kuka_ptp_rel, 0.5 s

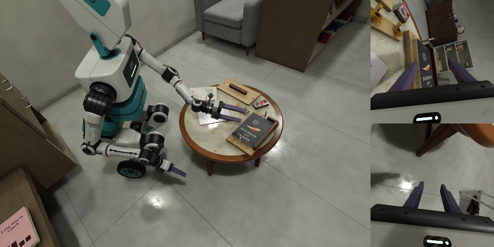R joints -35 6 12 119 18 -51 110, 334 -323 322, 57 0 -82, 71 -49 50, 50. L joints 42 0 -67 62 -42 -44 -10, 691 -63 508, 96 -19 -20, 17 -17 97, 91. Torso joints 13. Base. Camera 539 -796 1364, -15 62 -77, 99 6 -14

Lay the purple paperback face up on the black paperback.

R: PTP_REL {A1 0.02, A2 0.00, A3 -0.02, A4 -0.16, A5 0.01, A6 0.14, A7 -0.04}
L: PTP_REL {A1 6.26, A2 9.05, A3 -6.16, A4 12.94, A5 23.11, A6 -0.31, A7 -23.91}
L: GRIP(70.2)
